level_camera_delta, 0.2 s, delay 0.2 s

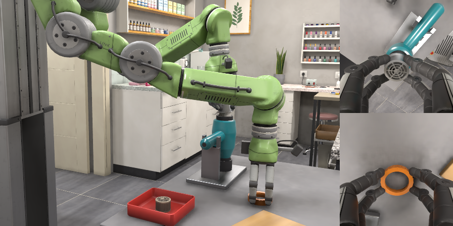R 232 346 866, 0 100 0, -27 0 -96, 40, tips 19 -27 146, 18 29 146, -18 31 146, -18 -29 146. L 166 151 1077, 13 99 -6, -99 12 -12, 21, tips 19 19 146, 18 -18 146, -18 -17 146, -18 18 145. Base. Camera 364, 0 16 99, 100 -1 0

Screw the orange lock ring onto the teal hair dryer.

R501474499500500500485t500513496i500481495m500479495r500519495 L500509499507500514485t499491497i505518493m505516494r504481492 B500500500
